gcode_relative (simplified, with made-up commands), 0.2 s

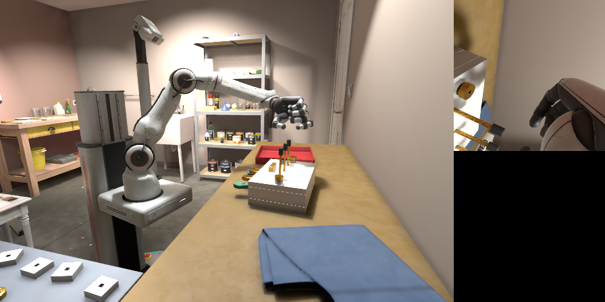R 608 282 234, 22 -93 -29, 97 23 0, 21, tips 24 36 154, 24 95 156, 9 62 105, -14 57 94, -30 55 85. Base. Camera 931 -649 385, -54 81 -24, 84 55 -2

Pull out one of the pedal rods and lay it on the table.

G91 G1 X1.8 Y-5.7 Z-18.5 A-1.4 B0.0 C0.5 S19.6
M100 (thumb) 0.6 1.7 -0.1
M100 (index) 0.1 1.4 0.1
